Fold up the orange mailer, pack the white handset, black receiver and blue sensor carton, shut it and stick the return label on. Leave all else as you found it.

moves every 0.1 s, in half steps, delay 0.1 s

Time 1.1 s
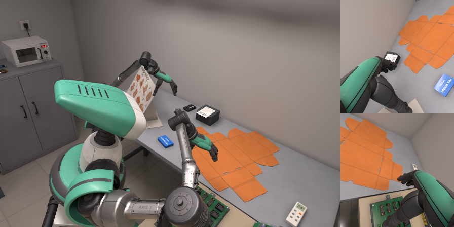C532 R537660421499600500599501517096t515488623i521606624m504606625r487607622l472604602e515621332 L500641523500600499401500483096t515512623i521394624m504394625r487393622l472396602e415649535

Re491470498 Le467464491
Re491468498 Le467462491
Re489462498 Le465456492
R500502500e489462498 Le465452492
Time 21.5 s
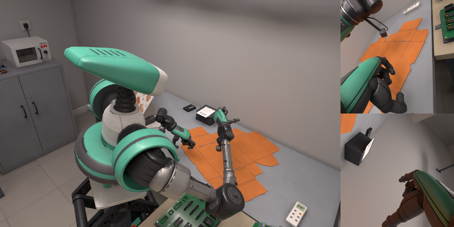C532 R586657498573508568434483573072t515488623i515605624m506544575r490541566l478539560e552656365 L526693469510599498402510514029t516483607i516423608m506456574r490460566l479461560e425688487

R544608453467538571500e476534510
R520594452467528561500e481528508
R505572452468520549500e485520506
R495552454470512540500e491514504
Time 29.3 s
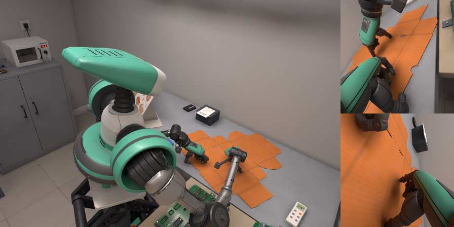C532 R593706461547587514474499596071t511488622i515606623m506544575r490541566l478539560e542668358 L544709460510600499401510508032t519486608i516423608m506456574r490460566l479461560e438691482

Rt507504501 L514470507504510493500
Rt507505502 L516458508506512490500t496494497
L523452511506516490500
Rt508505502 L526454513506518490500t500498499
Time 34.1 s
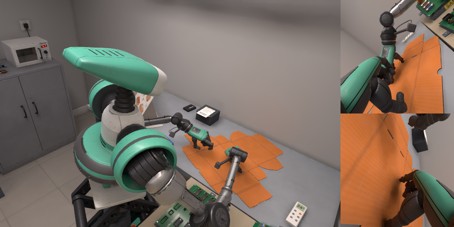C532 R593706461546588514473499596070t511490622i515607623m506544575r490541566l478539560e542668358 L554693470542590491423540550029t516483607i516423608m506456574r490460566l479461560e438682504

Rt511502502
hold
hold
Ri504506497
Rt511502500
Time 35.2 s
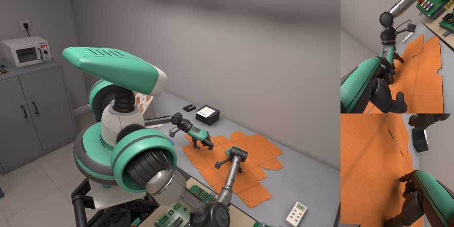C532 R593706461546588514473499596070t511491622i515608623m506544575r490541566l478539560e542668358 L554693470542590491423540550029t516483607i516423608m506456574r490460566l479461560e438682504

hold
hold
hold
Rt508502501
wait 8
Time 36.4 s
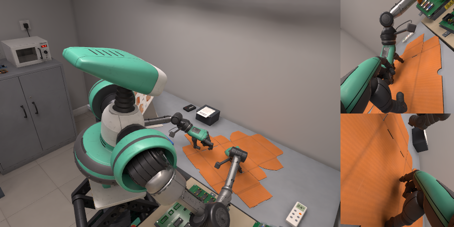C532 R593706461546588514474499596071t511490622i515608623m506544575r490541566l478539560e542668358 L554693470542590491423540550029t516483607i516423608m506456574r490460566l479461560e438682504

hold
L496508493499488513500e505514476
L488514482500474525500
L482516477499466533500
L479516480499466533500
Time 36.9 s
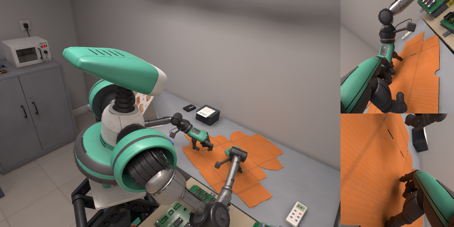C532 R593706461546588514474499596071t511490622i515608623m506544575r490541566l478539560e542668358 L552695469535593494417535543029t516483607i516423608m506456574r490460566l479461560e439684500

L475526479499466529500
Ri503505498 L468538477498466525500
L466552477497472521500
L469560483495478515500
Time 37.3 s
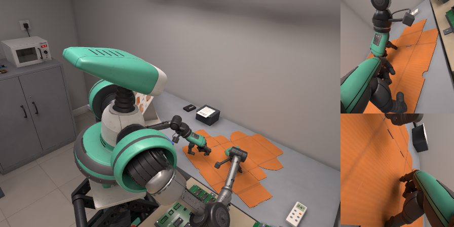C532 R593706461546588514474499596071t511490622i515608623m506544575r490541566l478539560e542668358 L546700464517598499404517522029t516483607i516423608m506456574r490460566l479461560e440688491

Ri504504498 L483558490498488509500
L495544497
L502524501
Ri504504498 L503514503
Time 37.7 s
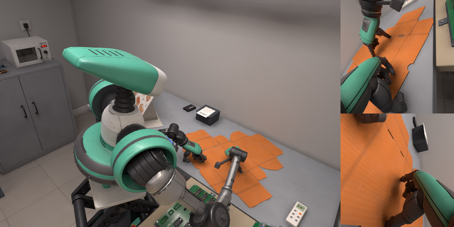C532 R593706461546588513474499596071t510490622i515608623m506544575r490541566l478539560e542668359 L541709461511599499401511511029t516483606i516423608m506456574r490460566l479461560e435689486

hold
Ri504504498
Ri504504498
Ri504504498 L510512506
Ri504504498 L517510510t500502501
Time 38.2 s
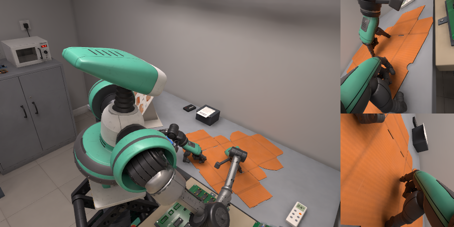C532 R593706461546588514474499596071t510490622i515608623m506544575r490541566l478539560e542668359 L541710461510599499401510511028t516482606i516423608m506456574r490460566l479461560e436689486

Ri504504498 L526510513
L528510516
L524512513
Ri505503499 Lt497498500
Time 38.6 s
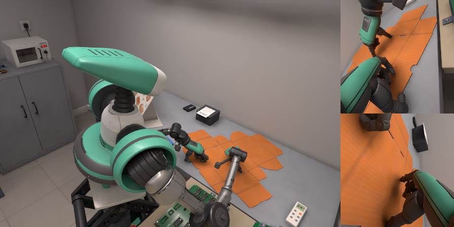C532 R593706461547587513474499597070t510490622i515608623m506544575r490541566l478539560e542668359 L544709463510600499401510512031t519486607i516423608m506456574r490460566l479461560e439689487

L514510507
L514502507501502498500t494496499
L514494509501504496500
R500526498 L514482507503508493500t494495498
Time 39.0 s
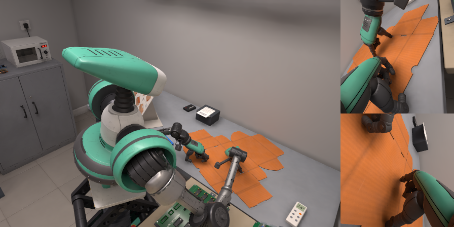C532 R593706461547587513474499597070t510490622i514608623m506544575r490541566l478539560e542668359 L545709463510600500401510512032t518486608i516423608m506456574r490460566l479461560e440689487

L512478506503508493500t495494498
Ri506503499 Lt495494497
Ri507503499 Lt496494497
hold
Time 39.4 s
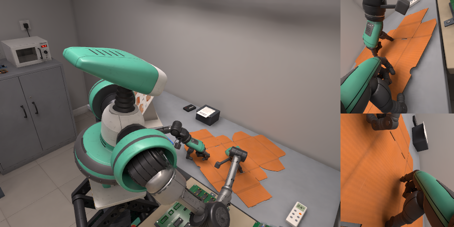C532 R594707461547587513474499597071t510490622i514608623m506544575r490541566l478539560e542668359 L545707464513599500402512515031t516485608i516423608m506456574r490460566l479461560e440689489

Lt497494497
L511494504500502498500t497494496
R497528497 L514486507501504498500
Ri508502499 L516476508503508495500t498495496
R497530495t509502501 L517468510503512495500t502502501
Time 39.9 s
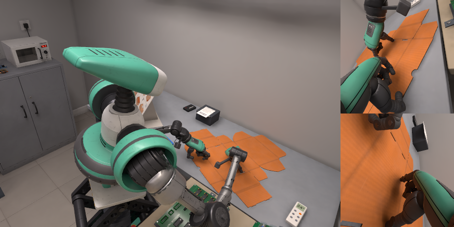C532 R594707461547587513474499597071t509490622i514609622m506544575r490541566l478539560e542668359 L546705464514599500402513516025t513479605i516423608m506456574r490460566l479461560e440689489

L519462512504514493500t503505502
Ri508501500 L526460514504516491500
L528464514504516491500
L533468517504516491500
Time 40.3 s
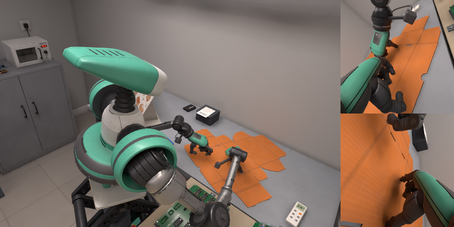C532 R594707461547587513475499597071t509490622i515609622m506544575r490541566l478539560e542668359 L550698466519598502405517525028t515482606i516423608m506456574r490460566l479461560e445687493

L533474517504514491500
L526484513503508493500
Ri508501500
hold
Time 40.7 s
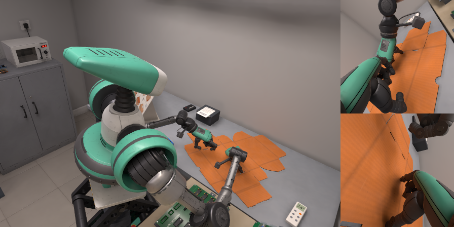C532 R594707461547587514475499597071t509490622i515608622m506544575r490541566l478539560e542668359 L556692469525597502409522534028t516483606i516423608m506456574r490460566l479461560e449685497

hold
Ri508500500
hold
L502502500
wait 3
R493530489497494503500 L493510479497484505500
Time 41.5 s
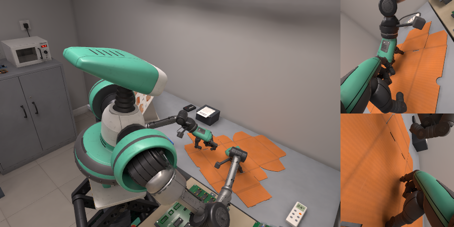C532 R594707461547587514475499597071t509490622i515608623m506544575r490541566l478539560e542668359 L556692469525597503409523534028t516483606i516423608m506456574r490460566l479461560e449685497

R492530483497490503500i509500500 L485516460494466508500
R489530478495488503500 L477518446490454511500
R488528474495488505500 L475518446490452511500
R490528476495490505500 L474520449490452511500e492516440
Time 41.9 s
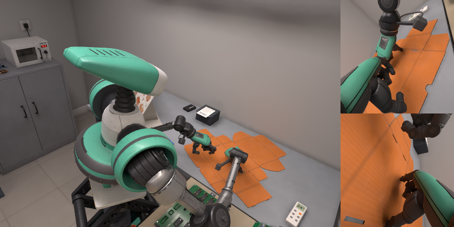C532 R593707460547587516470499595070t509492623i515609622m506544575r490541566l478539560e542668357 L552695462519598503403519512028t516483606i516423608m506456574r490460566l479461560e448688489

R493530479495492503500i508498501 L475526453492454510500e497506468
R494530483495494503500t509500500 L474542459494454510500e498502492
R494530485495494503500 L474560467496458509500e496500501
Ri506497501 L481548482497472507500e497502503
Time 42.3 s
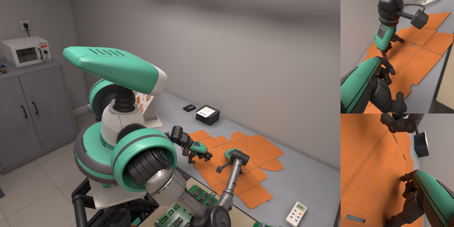C532 R591707458546587518466498594069t508492623i516610622m506544575r490541566l478539560e542667354 L546702452512599502403513480028t516483606i516423608m506456574r490460566l479461560e447690481

L494520493
Ri506497501
Ri506496502
hold
L505506505
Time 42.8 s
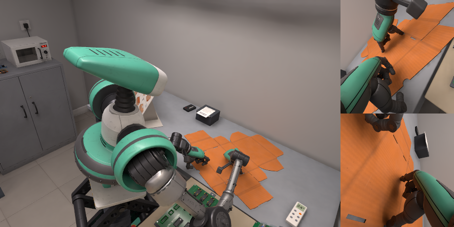C532 R591707458545587519465498593069t508492622i516610622m506544575r490541566l478539560e542668354 L544706451510599503405511471028t516483606i516423608m506456574r490460566l479461560e446691481

R498532492i506495502 L509514514499502504500
Ri506495502 L512522516499504504500
R499534494 L509528510
R499536494i506495502 L510526506
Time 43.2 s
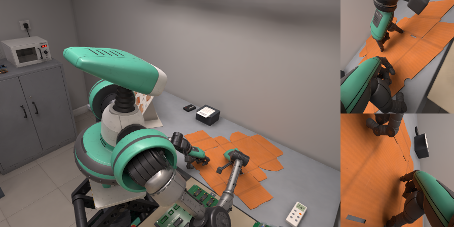C532 R591707458545587519464498593069t507492622i515609622m506544575r490541566l478539560e542668354 L545708453509600502404509473028t516483606i516423608m506456574r490460566l479461560e446690482

L514516507
L524514513
L528514516t501501500
L524514515
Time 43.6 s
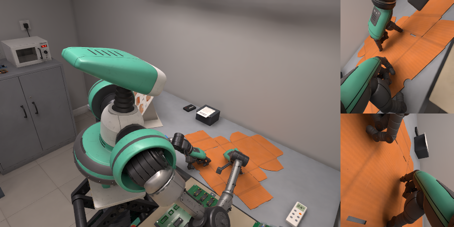C532 R591707458545587520464498593070t507491622i514608622m506544575r490541566l478539560e541668354 L547710454508600502404509473028t515483606i516423608m506456574r490460566l479461560e447690483

Lt501499500
Ri508496502
Lt499496499
L514518507
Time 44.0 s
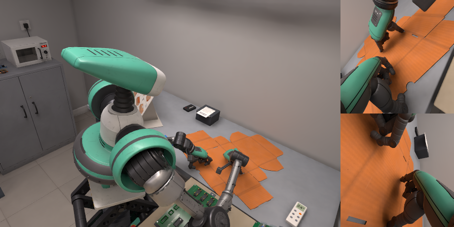C532 R591707458546587520464498593070t506491622i514608622m506544575r490541566l478539560e541668354 L548709455508600501404508473032t517486607i516423608m506456574r490460566l479461560e449690483

Lt498495499
Ri509496502
L514516507t498494498
L514508507t498493498
L516498507
L516488508503498495500t498493498
Ri510496502 L516480508503498493500t498493497
L518468508502500489500t498492496
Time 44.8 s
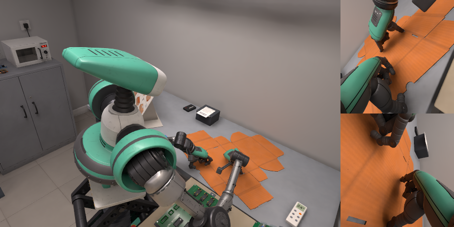C532 R591707458546587520465498593070t506491622i514608623m506544575r490541566l478539560e542668354 L548709455508600502404508473031t516485608i516423608m506456574r490460566l479461560e449690482

L523458511504500489500
L530454516503500487500t498492495
L535456517503500487500t498492495
Ri511497501 L539462520503500487500
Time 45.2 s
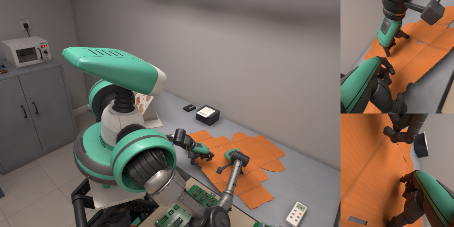C532 R592707458546587519465498594070t506490621i514607623m506544575r490541566l478539560e542668354 L550702456514599504405515473030t516484608i516423608m506456574r490460566l479461560e451690483

L532470515504500491500t500502501
Ri511497501 L519482512503498493500t501506503
Ri512498501
L502500501
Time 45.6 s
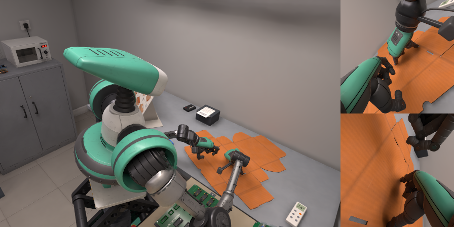C532 R592707458546587520465497594070t507490621i514607623m506544575r490541566l478539560e542668354 L557695459521597506406522473025t515480605i516423608m506456574r490460566l479461560e454689484

hold
Ri512498501
hold
Ri512499501
hold
Ri513499501 L485512499499512506500e488496519
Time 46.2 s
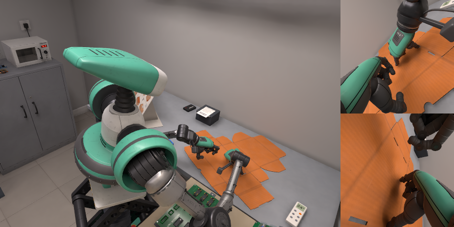C532 R592707458545587520465497594070t507490621i515607623m506544575r490541566l478539560e541668354 L557695459522597506406523473028t515483607i516423608m506456574r490460566l479461560e454689484

R495534495 L456528496497530515500e464492541
Ri513499500 L439548496497540521500
R495534497 L443568495496538519500
R495534497 L464570496497526513500
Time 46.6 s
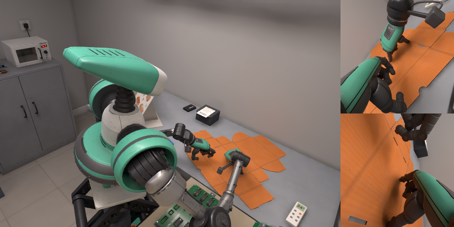C532 R592707458545587520465497594070t507490622i516607623m506544575r490541566l478539560e541667354 L549700458515599502402515488028t515483607i516423608m506456574r490460566l479461560e449688490

Ri511500500 L485554499499512506500
Rt510502501 L505530503
L516514508
Ri510500500 L524510513
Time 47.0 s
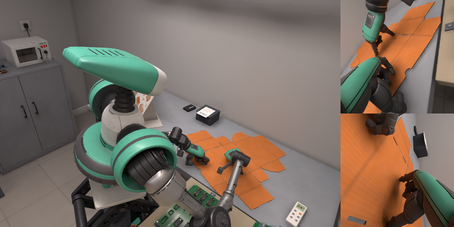C532 R592707458545587520465497594071t508490622i516607623m506544575r490541566l478539560e542667354 L544710457510600500400510500028t515483607i516423607m506456574r490460566l479461560e443687493

Ri510500500 L526510514t500501500
L521510511
L514510509
Ri509500500 L512512507500500500500
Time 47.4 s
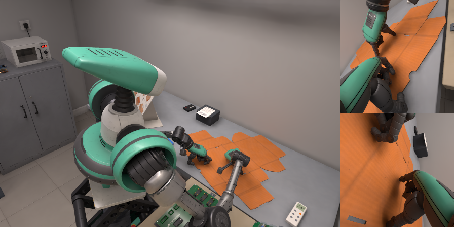C532 R592707458545587520465497594071t508490622i516607623m506544575r490541566l478539560e542667354 L547710459509600500400509500030t517485607i516423608m506456574r490460566l479461560e446687493

Ri509501500 Lt498498499
hold
Lt498497499
hold
Ri509501500 L510510506500500498500t497497499
L510504506501500487500t497496499
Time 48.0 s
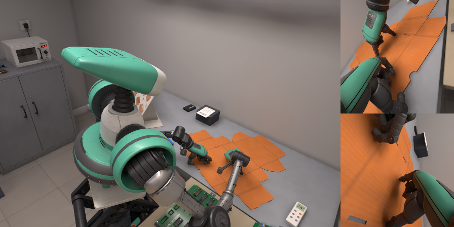C532 R592707457546587519465497594070t508490622i516608623m506544575r490541566l478539560e542667354 L547710459508600500400508500030t517485607i516423608m506456574r490460566l479461560e446687493

Ri508501499 L508496506500500475500
L508490506501500469500
L508486508501502469500
L510482508503504470500t496495498
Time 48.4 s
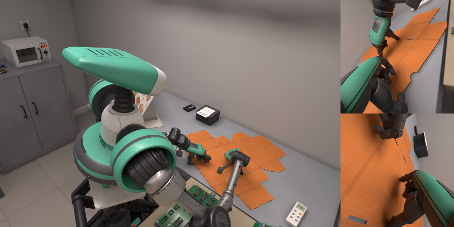C532 R592707457545587519465498594071t508490622i516608623m506544575r490541566l478539560e542667354 L547708459523597500403523501030t517485608i516423608m506456574r490460566l479461560e440687494

L510476508502508475500
L514470509504510481500
L520466514505512486500t496495497
L524464515506514492500
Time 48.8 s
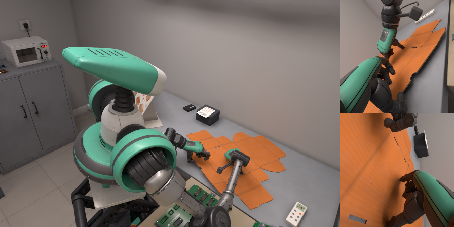C532 R592707458546587519465498594071t508490622i515608623m506544575r490541566l478539560e542667354 L548703459537593501407537507030t517484607i516423608m506456574r490460566l479461560e434685497

Ri509501500 L526466516507514496500t496495497
L531468517507514496500t496495498
L533472517507512496500t496496498
L526484514
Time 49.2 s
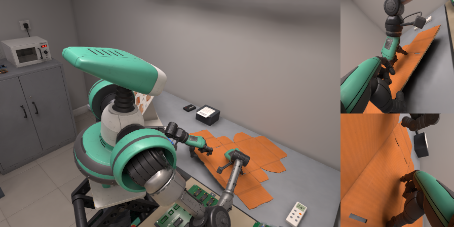C532 R592707458546587519465498594071t508490622i515608622m506544575r490541566l478539560e542667354 L551696461540592501409539517027t517481606i516423608m506456574r490460566l479461560e437682503

Lt496499499
hold
Ri510500500 Lt497501500
Lt497502501
L512498507500506498500t498503501
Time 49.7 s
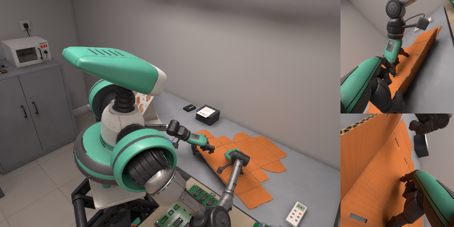C532 R592707458546587519465498594071t508490622i515608622m506544575r490541566l478539560e542667354 L553694462540591502410539519025t515480605i516423608m506456574r490460566l479461560e440681504

L521490510499516496500
R497532495491498512500 L526486514499526494500t498502500
R499528496487496524500i510499500 L527488518501530494500t498501500
R500526498483496533500 L526496523505528495500
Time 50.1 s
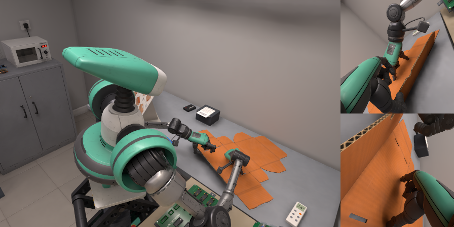C532 R592707458544588518465498594071t508490622i515608622m506544575r490541566l478539560e542667355 L555692462542591497413541527029t515483606i516423608m506456574r490460566l479461560e442678509

R500526498482496537500 L526502523508526500500
R499524496482496539500 L530508524509526502500
R499524496482496537500i509500500 L539508528504528501500
R499522496482498537500 L549508532500526498500t499499500
